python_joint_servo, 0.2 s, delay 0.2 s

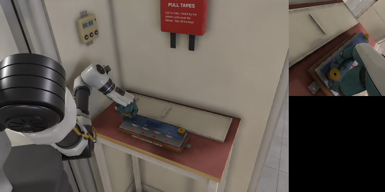R joints 28 -3 72 -40 -107 97, 479 -313 930, 0 0 -100, -26 -97 0, 19, tips 15 29 124, 24 64 125, 6 62 125, -11 43 56, -22 42 51. Torso joints 452. Base. Camera -312 -335 1525, 84 -6 -54, -11 -99 -6
arm.servo_j([0.492, -0.052, 1.252, -0.697, -1.876, 1.689])
arm.gripper.move(0.019)
arm.move_thumb(0.015, 0.029, 0.124)
arm.move_index(0.024, 0.064, 0.125)
arm.move_middle(0.006, 0.062, 0.125)
arm.move_ring(-0.011, 0.043, 0.056)
arm.move_little(-0.022, 0.042, 0.051)
torso.move(0.452)
base.move(0.000, 0.000, 0.000)

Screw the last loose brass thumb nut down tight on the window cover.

arm.servo_j([0.282, -0.018, 1.588, -0.588, -1.555, 1.038])
arm.gripper.move(0.032)
arm.move_thumb(0.015, 0.021, 0.125)
arm.move_index(0.024, 0.072, 0.125)
arm.move_middle(0.006, 0.072, 0.125)
arm.move_ring(-0.011, 0.042, 0.057)
arm.move_little(-0.021, 0.041, 0.052)
